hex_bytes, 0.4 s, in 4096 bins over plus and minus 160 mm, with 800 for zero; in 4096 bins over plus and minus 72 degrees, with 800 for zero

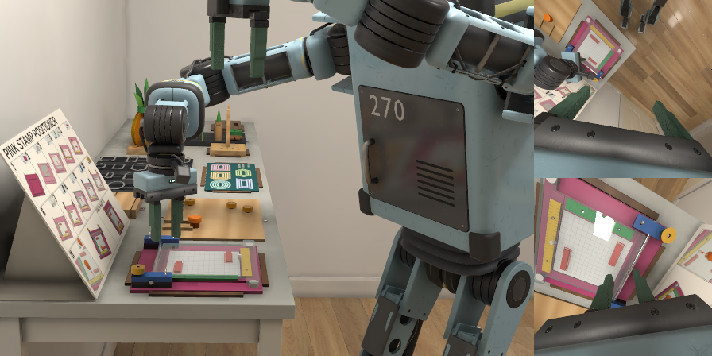R -176 429 1220, 0 100 -1, -75 0 -66, 34. L -45 97 1072, 0 100 0, 54 0 -84, 110. Base. Camera 1325, 1 25 97, 100 -4 0

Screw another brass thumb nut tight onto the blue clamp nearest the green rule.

5F63B781880E7F6429B18800800800800800800000800800800
